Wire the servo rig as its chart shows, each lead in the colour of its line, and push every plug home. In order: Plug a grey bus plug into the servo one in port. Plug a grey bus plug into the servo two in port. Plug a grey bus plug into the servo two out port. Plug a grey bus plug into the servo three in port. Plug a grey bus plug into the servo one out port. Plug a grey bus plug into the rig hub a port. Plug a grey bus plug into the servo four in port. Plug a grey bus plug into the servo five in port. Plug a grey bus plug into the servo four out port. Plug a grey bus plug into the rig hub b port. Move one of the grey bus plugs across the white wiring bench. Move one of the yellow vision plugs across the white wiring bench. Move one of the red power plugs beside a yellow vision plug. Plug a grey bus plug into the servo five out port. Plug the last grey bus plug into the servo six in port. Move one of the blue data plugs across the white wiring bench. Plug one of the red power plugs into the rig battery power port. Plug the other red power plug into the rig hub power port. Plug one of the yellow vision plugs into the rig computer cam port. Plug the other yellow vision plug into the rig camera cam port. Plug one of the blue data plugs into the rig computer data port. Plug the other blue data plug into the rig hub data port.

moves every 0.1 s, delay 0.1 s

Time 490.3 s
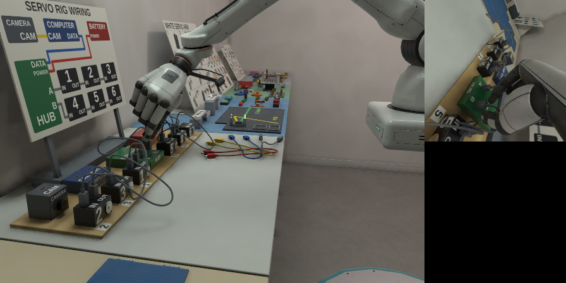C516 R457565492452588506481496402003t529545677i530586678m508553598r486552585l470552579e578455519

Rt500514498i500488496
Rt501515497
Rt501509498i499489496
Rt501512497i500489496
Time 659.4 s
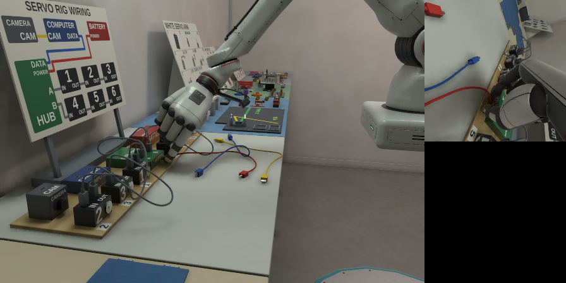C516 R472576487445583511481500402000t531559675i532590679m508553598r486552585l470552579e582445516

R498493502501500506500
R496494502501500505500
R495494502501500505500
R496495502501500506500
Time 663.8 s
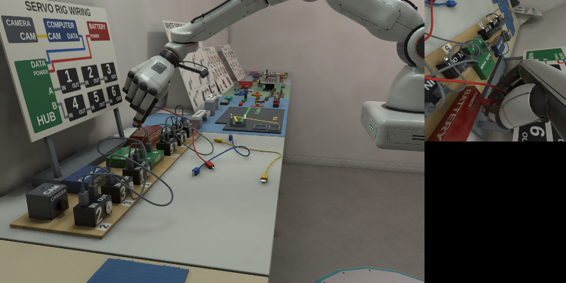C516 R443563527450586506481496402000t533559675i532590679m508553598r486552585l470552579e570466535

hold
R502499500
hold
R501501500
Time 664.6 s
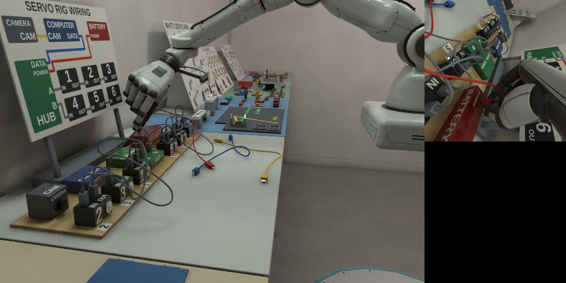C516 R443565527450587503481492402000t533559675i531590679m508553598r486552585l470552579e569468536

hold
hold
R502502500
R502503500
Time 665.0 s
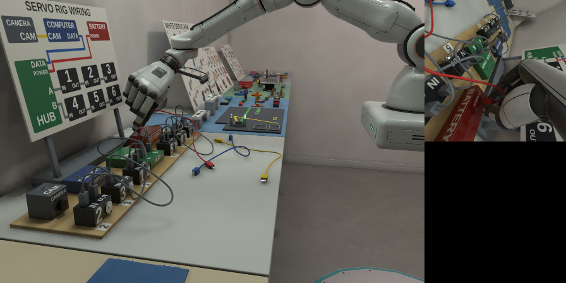C516 R443566527450586503481492402000t533560675i531590679m508553598r486552585l470552579e569468536

hold
hold
hold
hold
R502500500
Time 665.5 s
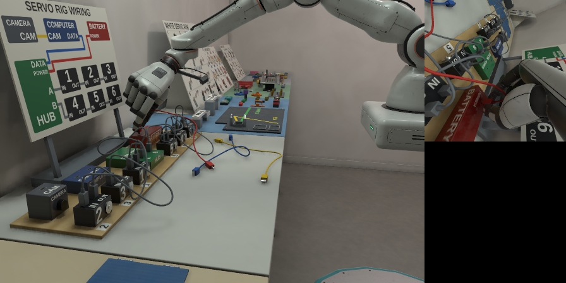C516 R443566527450586503481492402000t532560675i531590679m508553598r486552585l470552579e569468536

hold
hold
Rt501486503i498505500
Rt503486502
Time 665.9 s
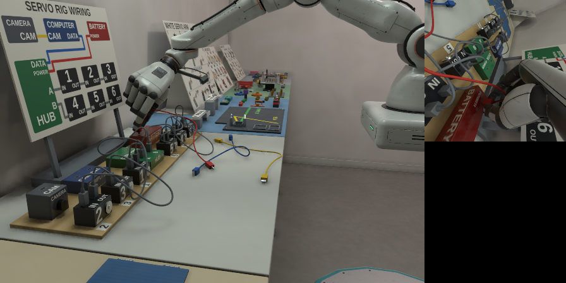C516 R443566527450586503481492402000t533559675i531590679m508553598r486552585l470552579e569468536

Rt505487501i497505500
Rt500487500i499503499
Rt496495501i500499499
Rt494500501
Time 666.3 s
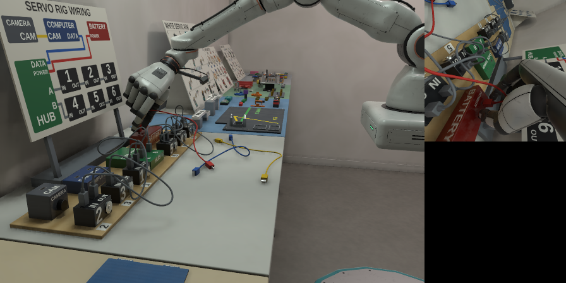C516 R443566527450587503481492402008t536544676i528595679m508553598r486552585l470552579e569468536

Ri501498500
Rt498504500
hold
hold
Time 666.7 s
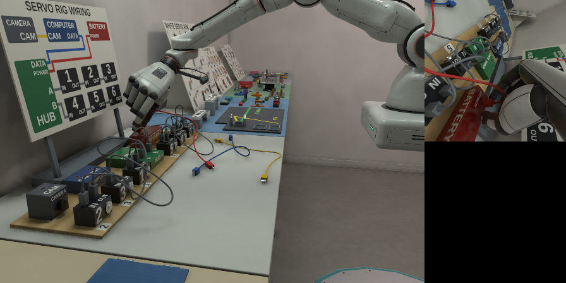C516 R443566527450587503481492402006t530545677i530593678m508553598r486552585l470552579e569468536

hold
R501495499501500500500
R502491498502500499500
R503490496502500499500
R503492496502500498500
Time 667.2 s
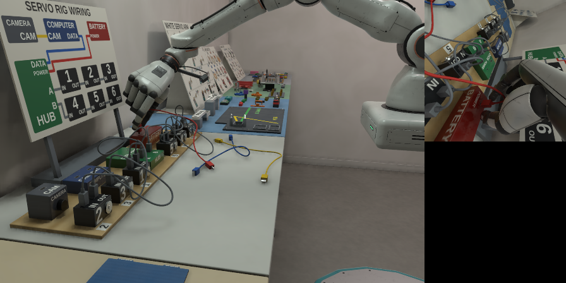C516 R443564527451587505481494402006t530545677i530593678m508553598r486552585l470552579e570466535

R502495497
R501496499501500500500
hold
hold
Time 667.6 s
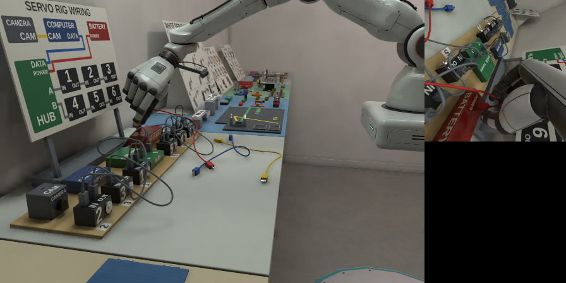C516 R444563526452587506481496402006t530545677i530593678m508553598r486552585l470552579e570465534

R501499501i501495500
hold
Ri501495500
Ri500495500
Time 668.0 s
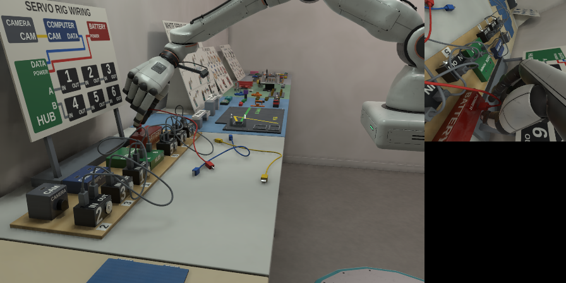C516 R444563526452587506481496402004t530545677i531588678m508553598r486552585l470552579e570465534

Ri500495500
Ri499495500
Ri499495500
Ri499495500
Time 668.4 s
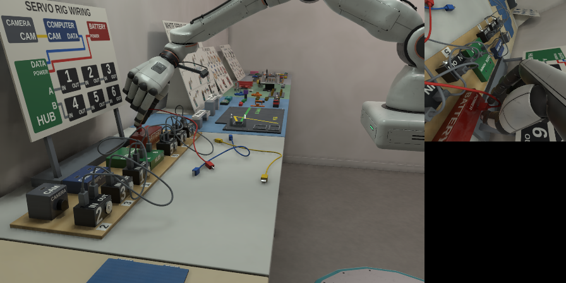C516 R444563526452587506481496402001t530545677i530583678m508553598r486552585l470552579e570465534

Ri500495500
Ri500495500
Ri500495500
Ri500493499
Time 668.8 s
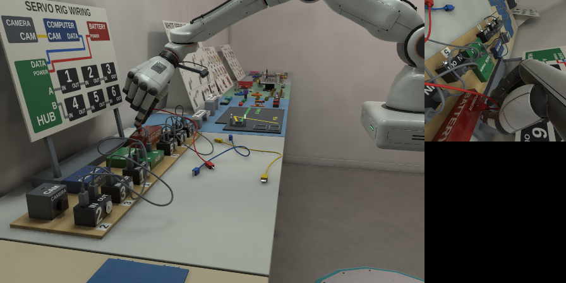C516 R444562525452587506481496402000t530546677i530579679m508553598r486552585l470552579e570465534

Ri500492497
Ri500496499
Ri500502500
Ri500505501
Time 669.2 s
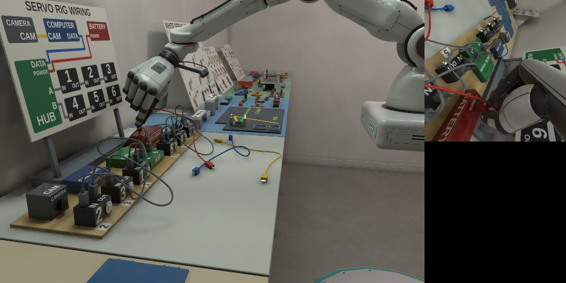C516 R444562525452587506481496402000t530546677i530576679m508553598r486552585l470552579e570465534

Ri499505501
Ri499505501
Ri499505501
Ri500505501
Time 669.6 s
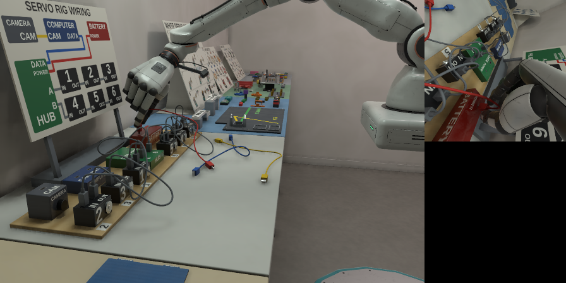C516 R444563526452587506481496402001t530546677i529583680m508553598r486552585l470552579e570465534

Ri501503500
Ri501503500
Ri501503500
Ri500502500
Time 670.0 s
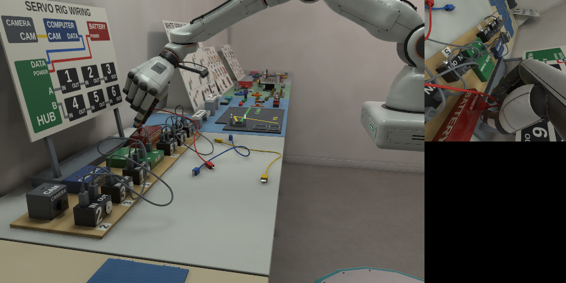C516 R444563526452587506481496402003t530546677i530587680m508553598r486552585l470552579e570465534

hold
Ri500500499
Ri500500499
Ri500499499
Ri500498499
hold
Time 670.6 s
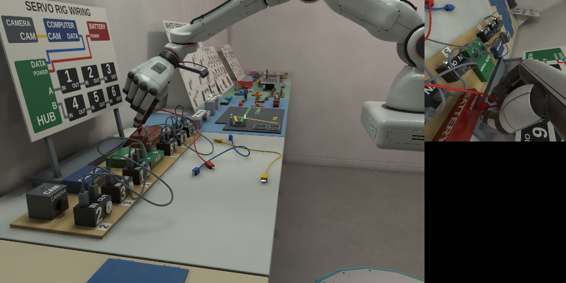C516 R444563526452587506481496402003t530546677i530587678m508553598r486552585l470552579e570465534

hold
R502497502
R503495504
R503495504
hold
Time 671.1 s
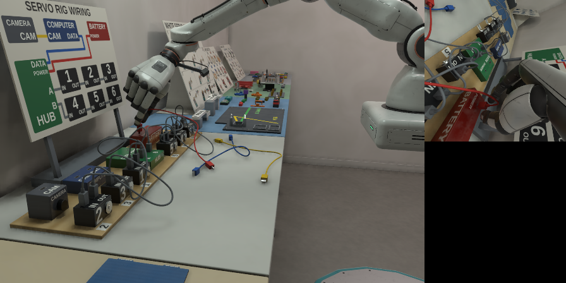C516 R444561527452587506481496402003t530545677i530586678m508553598r486552585l470552579e571464535

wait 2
R501499500
hold
Rt500515498i500489497
hold
Rt501515498i500489496
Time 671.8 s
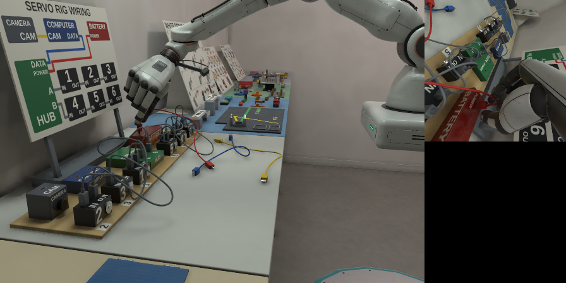C516 R444561527452587506481496402000t530553676i530581677m508553598r486552585l470552579e571464535

Rt501510498i499489496
Rt501515495
Rt501519493
Rt502520492
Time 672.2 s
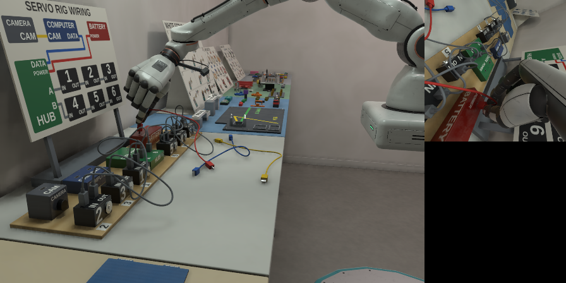C516 R444561527452587506481496402000t530558676i530579677m508553598r486552585l470552579e571464535

Rt503522490
Rt504524489
hold
hold
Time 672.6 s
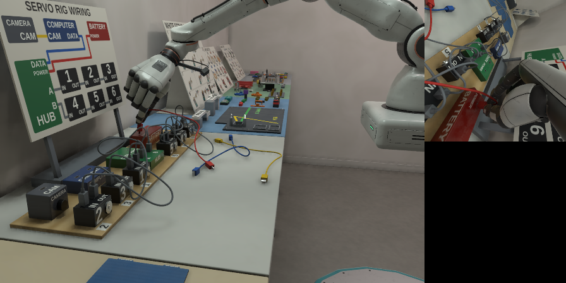C516 R444561527452587506481496402000t530559676i530579677m508553598r486552585l470552579e571464535

R499499498
R497499496
hold
hold
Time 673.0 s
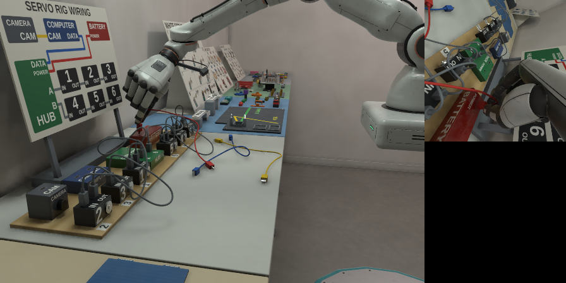C516 R443561526452587506481496402000t530559676i530580677m508553598r486552585l470552579e570465534

R501500500
hold
hold
R500500500
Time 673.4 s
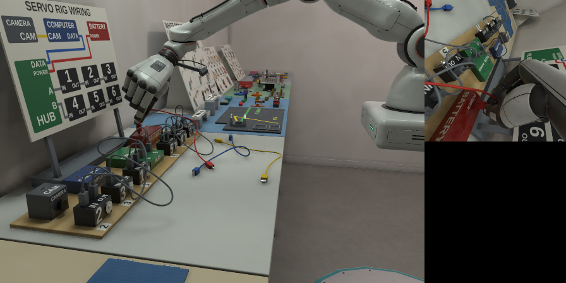C516 R443561526452587506481496402000t530559676i530580677m508553598r486552585l470552579e570465534

hold
R500502500
R500504500
R501505500
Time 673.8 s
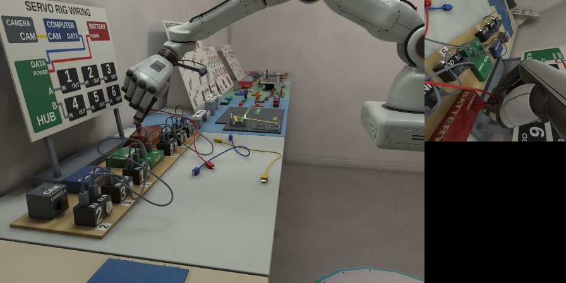C516 R443561526452587506481496402000t530560675i530580677m508553598r486552585l470552579e570466534

R501506500
R501507500
R501509500
R502510500
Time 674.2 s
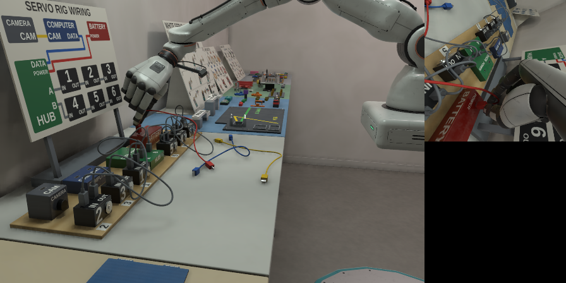C516 R443562526452587506481496402000t530560675i530581677m508553598r486552585l470552579e569466534

R502510500
Rt500504499
Rt501506498
Rt501508498
